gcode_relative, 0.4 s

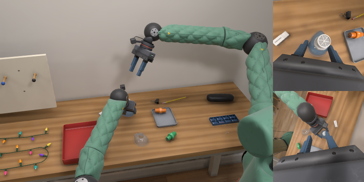R 725 -427 296, 23 50 -84, 91 -41 0, 46. L 763 -405 55, 10 -58 -81, -99 -17 0, 68. Camera 170 696 1029, 36 -74 -56, -90 -43 -1

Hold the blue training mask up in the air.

T1 G91 G1 X4.1 Y8.4 Z-14.5
T2 G91 G1 X0.3 Y28.5 Z27.7 A0.0 B-0.1 C-15.5 S52.1
